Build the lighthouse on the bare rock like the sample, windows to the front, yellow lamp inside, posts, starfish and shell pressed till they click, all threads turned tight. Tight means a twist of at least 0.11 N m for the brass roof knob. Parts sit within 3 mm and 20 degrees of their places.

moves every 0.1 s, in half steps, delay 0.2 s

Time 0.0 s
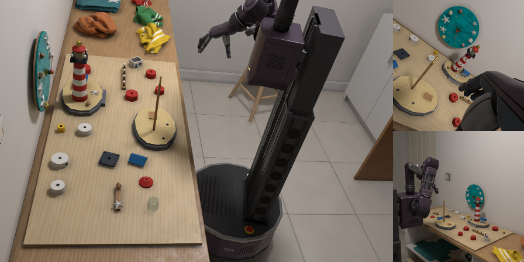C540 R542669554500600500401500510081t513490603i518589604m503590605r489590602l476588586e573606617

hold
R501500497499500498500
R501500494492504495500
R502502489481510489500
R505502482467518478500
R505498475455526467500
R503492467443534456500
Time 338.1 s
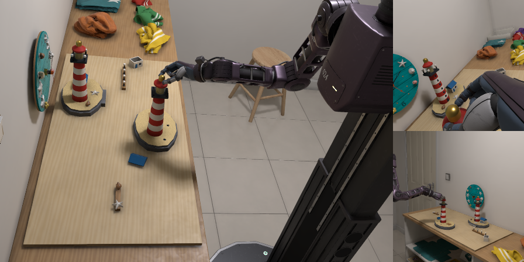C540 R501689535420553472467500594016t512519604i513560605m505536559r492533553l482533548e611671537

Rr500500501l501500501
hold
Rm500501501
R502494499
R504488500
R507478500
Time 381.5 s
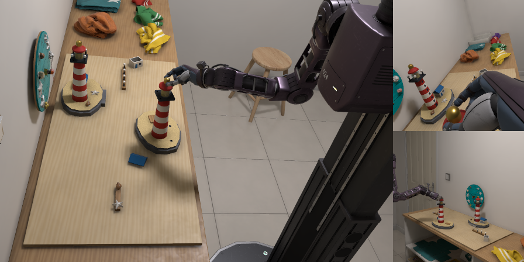C540 R505689532416552485482500598016t512520604i513560606m505536562r492534556l483532550e612675526

R498500504500458500500
R499500503500458500500
R499498503500458500500
R498498504500458500500
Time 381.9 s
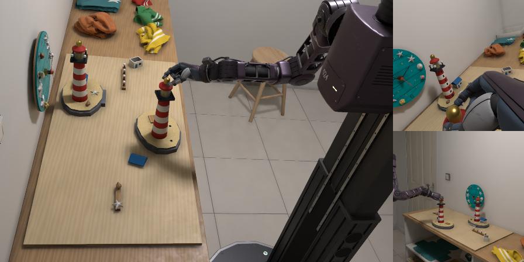C540 R505689532425552459452500588016t512520604i513560606m505536562r492534556l483532550e615665546

R497498502502466499500
hold
hold
R501500497
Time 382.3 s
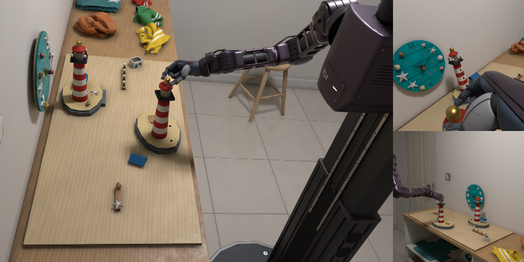C540 R505689533436553444434500575016t512520604i513560606m505536562r492534556l483532550e612656558

R501500497500500500500t500505500i499494500
hold
Rt500505500i500494500
Rt500504500i500496500
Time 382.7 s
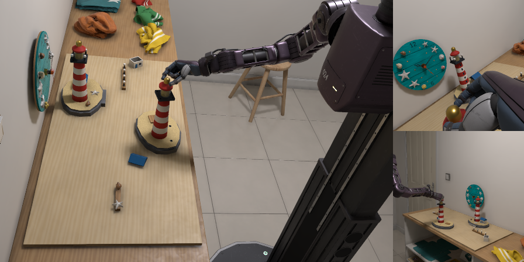C540 R505689532436553444434500575010t512523604i512556606m505536562r492534556l483532550e612656558

Rt501503499i501494498
Rt501512496i502486495m500500498r500500498l500501499
Rt502520492i504478491m500500497l500500498
Rt502523491i504477490r500500497
R502498496500508500500m500500497l501500498
R501498494500522500500t503522492r500500498l501500498e510528467
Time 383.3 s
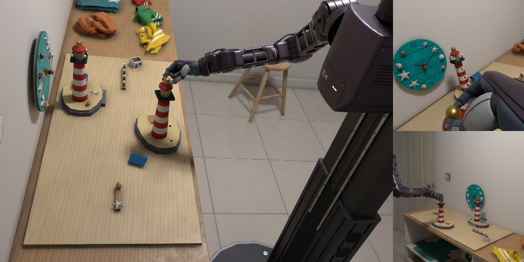C540 R505689532436553444434500575006t512525604i513552605m505536560r492534554l482533548e612656558

R503498493500532500500t503521492i502477490m500500497r500500498
R503498493500538500500r500500498l500500498
R503498493500540500500
R503498493500540500500t505521492m500500498r500500498l500500498
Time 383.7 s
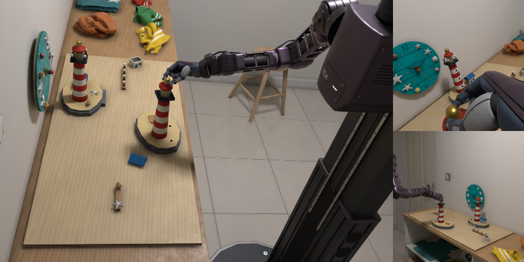C540 R505689532431553451443500582006t511526604i515553606m505536557r492534552l483533546e614660552

R504500495501540502500
R505500497501540502500e490540418
R507500496500540500500m500501498r500501498l500501499
R506500494502540499500
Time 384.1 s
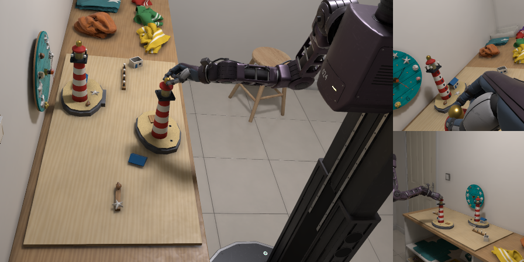C540 R505689532419553474469500595004t512527603i514551605m505536555r492534549l483533544e613673532

R504500495502532499500
R504500495500518500500t504520492r499501499l500501500
Rt501506498i501496499
Rt499496501i499506502r500499500l500499500
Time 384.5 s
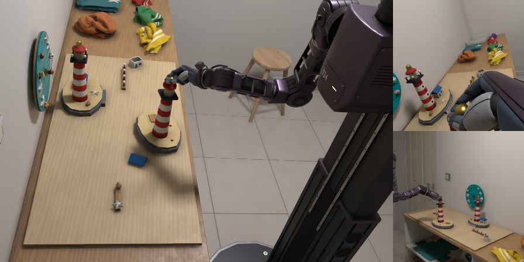C540 R505689532416553492491500600000t514534602i515542602m505537553r492534548l482534543e611676521

Rt498494501i499509502r501499501l500499500
Rt499494501i499510502
Rt498493501i499510502m500499502r500500501l500500501
Rt498492501i499508501m500500504r500500503l500500502
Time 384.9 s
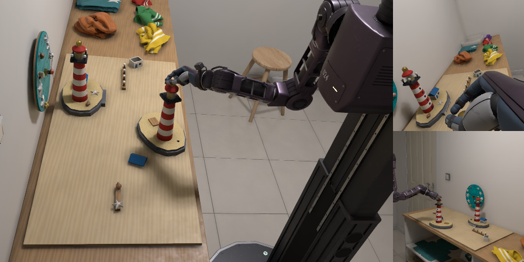C540 R505688531415552494494500600003t515527603i514548603m505537553r492534548l482533543e610677520

Rt498492501i499506501m500500506r500499503l500500505
R501500497t498495500i499504500m500500505r499500505
Rt499500500m500500505
Rt500502500m500499504
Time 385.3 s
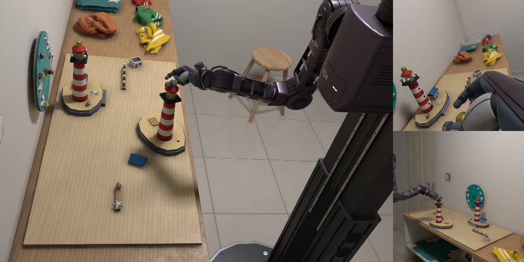C540 R505689532415553494493500600016t513518604i513557605m505537558r492533551l482533547e610677520

Rm500500504r500500502l500500501
hold
Rm499500503
Rl501500501
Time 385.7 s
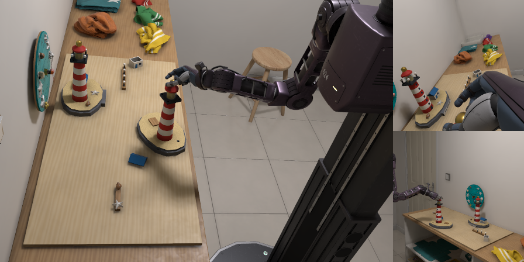C540 R506689532415553494493500600016t512519604i513559605m506537562r492534555l482533549e610677520

hold
R498498497
R496490498
R496476498m500501500
R501458497e490496511
R509444496502500499500e495496515
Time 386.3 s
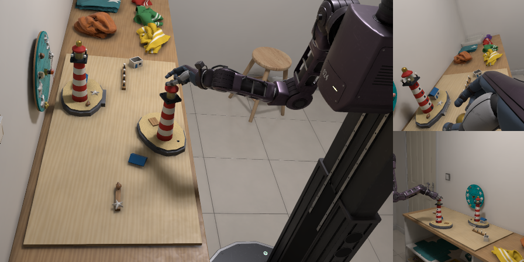C540 R505687532415553494493501600015t512520604i513559605m505536564r492534555l482533550e610677520

R531446492502500496500m500500499e509498511
R552458488502502492500t500505500i500497500e528502492
R573476481501502487500e547502481
R584496475502502484500t500505500i500497500e561500480
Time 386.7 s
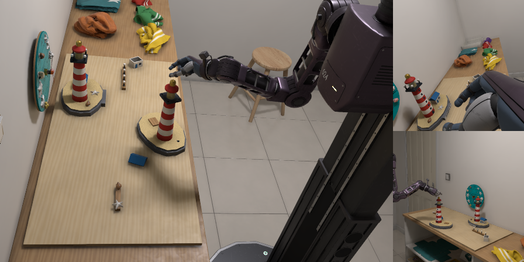C540 R510677531417555495494500600014t512521604i513559605m505537562r492534555l482533550e612676521

R577532476501502483500t500504500i500497500e564498485
R560566483500502481500t500504500i500497500e558496486
R542594487501502480500t500504500i500496500e546494487
R531610489501502480500t500504500i500496500e536494486
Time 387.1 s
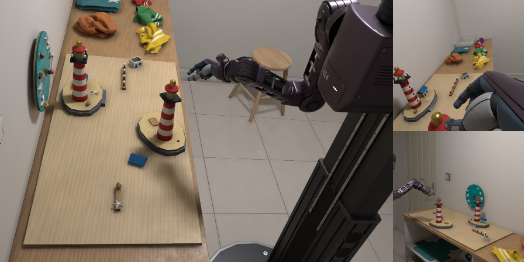C540 R524680527422563496495500600008t513526604i513556605m505537562r492534555l482533550e621676519

R528616489501502480500t500503500i500496500e525496484
R528618489501502480500i500496500e516500485
R528618489501502480500i500499500e507500486
R527618490500502481500t501507498i501494498m500500499e496500500
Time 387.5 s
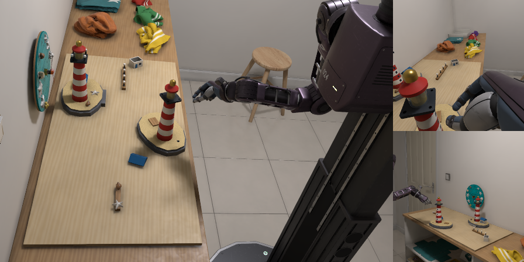C540 R531702526431573497496500600001t513530604i513551605m505537562r492534555l482533550e628675516

R527616490500502481500t500501500i500498500m501500500e486502511
R527614490500502481500t501507498i501493498m500500499r500500499e476504518
R525614491501502480500t501513494i502487494m500500497r500500498l500500498e468506513
R517604494501502483500t500502499i500498499m500500501r500501500l500499500e461506499
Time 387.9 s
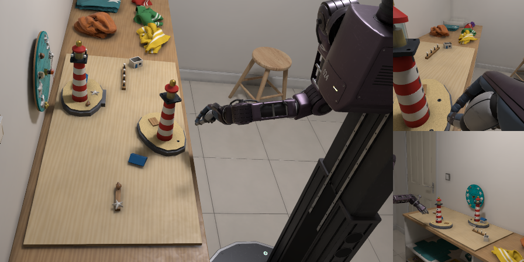C540 R537728524442582499498500600000t513534604i514546604m505537562r492534555l482533550e627676516

R498590494500500488500t499495502i499503502r500500501l500500501e454508487
R481570496500500493500t499495502m500500502e449508483
R475548497500500496500
R477532501t500499500
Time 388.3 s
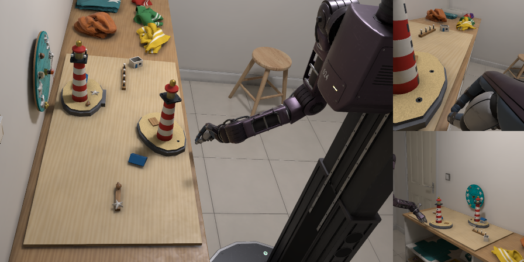C540 R539745523448586499498500600000t513533604i514547605m505537562r492534555l482533550e621677515

R486516500
hold
hold
hold
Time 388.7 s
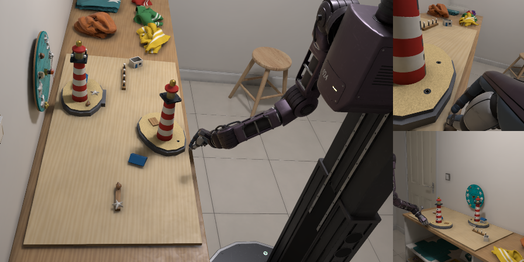C540 R535751523450587499498500600000t512531604i513547606m505537562r492534556l482533550e613678513

R491500497
R482500495
R471500492
R468500492
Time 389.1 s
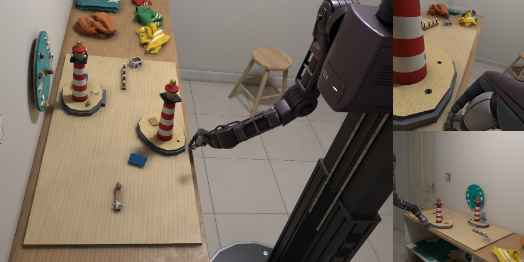C540 R534751523450586499498500600000t512531604i513547606m505537562r492534556l482533550e612678513

R466500491
R460498490i500501500
R453498490
R458500494
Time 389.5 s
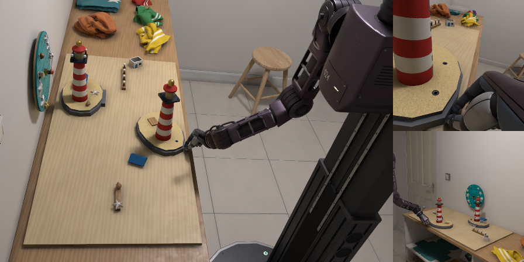C540 R528751522450587499499500600000t512531604i514546605m505537562r492534556l482533550e606678510

R461500494
R463498495i499503501
R466498496i499504501
R471498500
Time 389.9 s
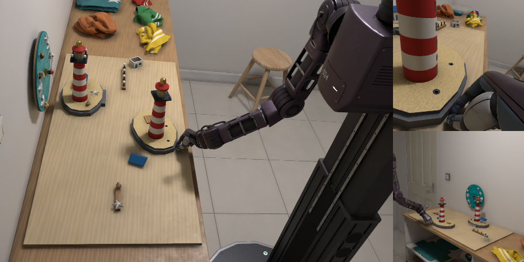C540 R522751521450587499499500600000t512531604i514546605m505537562r492534556l482533550e601678509

R478498500i499504501
Ri499505501
Ri499506501
hold
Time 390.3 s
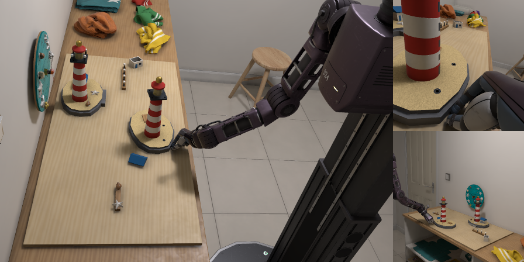C540 R518751520450587499499500600000t512531604i514546605m505537562r492534556l482533550e595677508

Ri499506502
hold
hold
hold
Ri499505501
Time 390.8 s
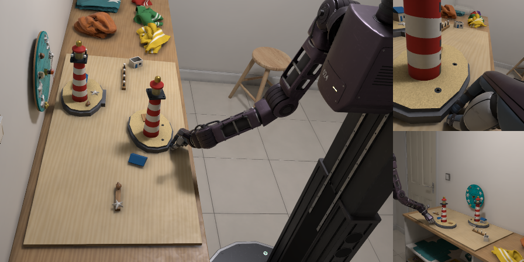C540 R517751520450587499498500600000t512531604i513547605m505537562r492534556l482533550e595677508

hold
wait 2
R507492500
R514484500i500503501
R526470500i500499500
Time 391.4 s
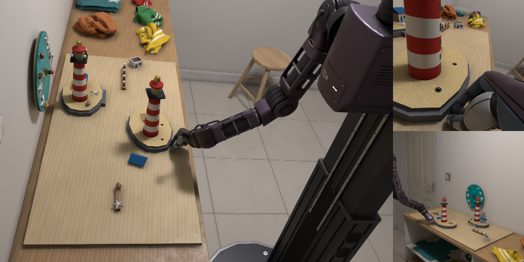C540 R517750521450587499498500600000t512531604i513551606m505537563r492534556l482533550e596677508

R535460499i500497499
R532462498i500496499e548502519
R525472498
hold
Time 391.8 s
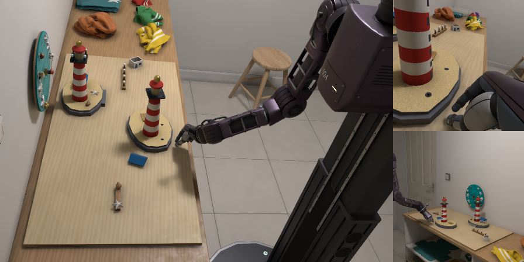C540 R522745521450587499498500600000t512531604i513549606m505537562r492534556l482533550e603678510

R503496498
hold
hold
hold
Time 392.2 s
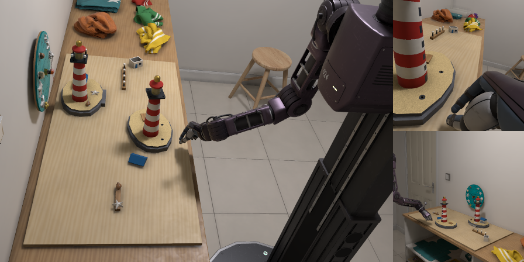C540 R525742521450587499498500600000t513531604i513548606m505537562r492534556l482533550e607678512

hold
R499500498
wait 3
R502502499
R504502502501496497500
R507504507500490493500
R510504512500482486500
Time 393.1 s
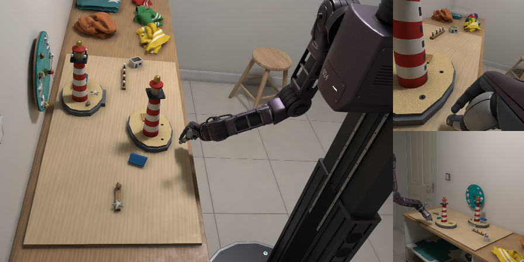C540 R525742521450587499498500600000t513531604i513548606m505537562r492534556l482533550e607678512

R516506518501474480500e517496530
R523506521501466476500e522494538
R527504523500458474500e528490546
R528498525501448473500e529486555
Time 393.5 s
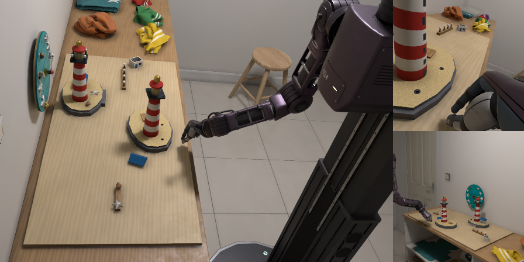C540 R527744524460591493485500599000t513531604i513548606m505537562r492534556l482533550e609677516

R529492522503440475500e530482561
R531484518505432475500e532476568
R531476515505426478500e531472570
R531468511507420481500e531466570
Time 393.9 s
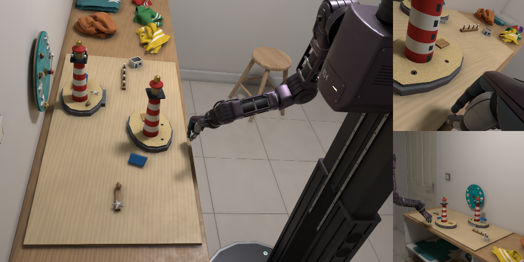C540 R535743529484597483446506584000t513531604i513548606m505537562r492534556l482533550e616674529

R529462505507416486500e528462570
R528456499508414490500e525458567
R526450493508412495500e521454565
R523448488508416502500e517452563
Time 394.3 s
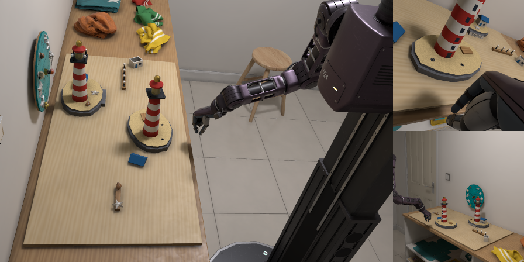C540 R541736530504599485410510543000t513531604i513548606m505537562r492534556l482533550e622667543

R522448483509420506500e514454558
R520450480507426507500e509456551
R517454479505434508500e505458544
R515458479505442508500e502462537
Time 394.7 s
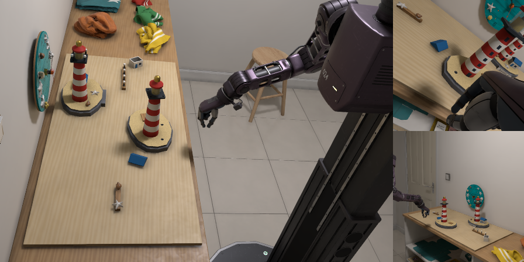C540 R546726528507600495401506491000t513531604i513548606m505537562r492534556l482533550e625658554

R513466480505454508500e501468531
R510472482504464509500e499474524
R507482486502476506500e499482517
R505490492499486503500e499490510
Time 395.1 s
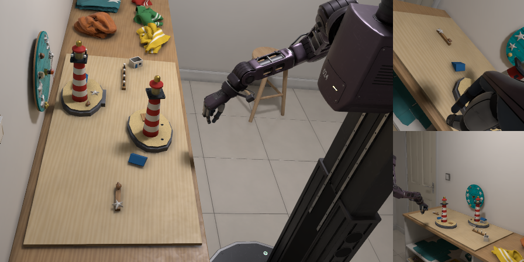C540 R548719525502600499408502461000t513531604i513548606m505537562r492534556l482533550e626653559

Re499494506
R499498498
hold
hold
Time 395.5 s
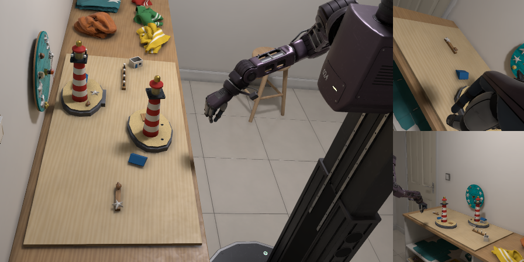C540 R549717524500600499412500453000t513531604i513548606m505537562r492534556l482533550e626650561

hold
Rt500498501i500504501m500500502
Rt500487502i499515502m500499511
Rt500473502i501526502m499513530
Rt500465499i504531499m498540539
Rt500471497i506526497m500547529
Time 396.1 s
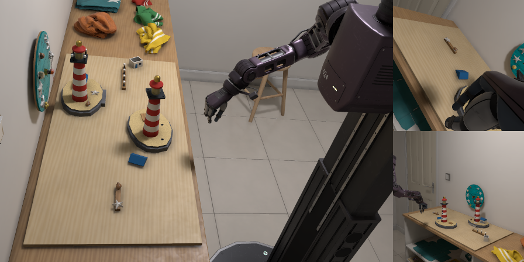C540 R549717524500600499412500453010t512524606i513557607m505536570r492534556l482533550e626650561

Rt500483496i505516496m501535511
Ri504509498m502519501
Rm501510499
Ri501503499
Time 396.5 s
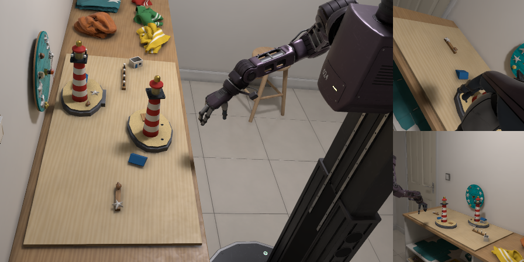C540 R549717524500600499412500453080t512492604i519585605m505582606r492534556l482533550e626650561

Rm500502500
hold
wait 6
R490500488503502501500t500509502i500495501m500494500
R478498476t500517502i500488501m500488500
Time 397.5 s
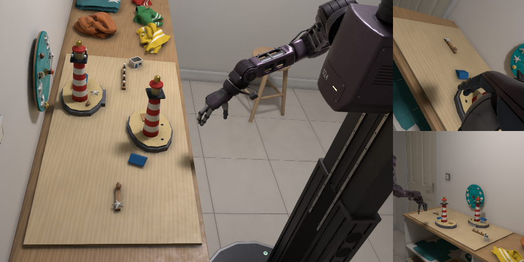C540 R549717524500600499412500453081t512490603i520590604m505590605r492534556l482533550e626650561

R456496454500506500500t500516501i500487501m500488500
R439496435500508500500t500511500i500489500m500488500
R422496420500512500500t500510500i500489500m500488500
R415496412500512500500t500509500i500489500m500488500
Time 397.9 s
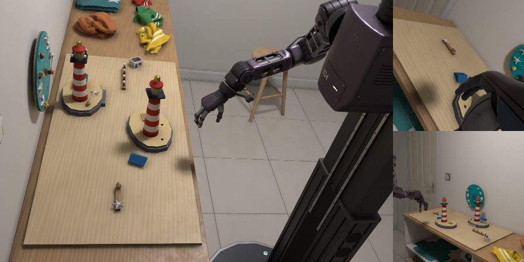C540 R542717516500600500410500456056t512507605i520575606m505576605r492534556l482533550e621658554

R411494410500512500500t500505500i500501500m500499500
R411494410500512500500t501512498i500498500m500498499r500500499l500500499
R414494411500512500500t500502499i500497499m500498499r500501500
R414494411501512502500t501509498i499491499m500492499r500500498l500500499
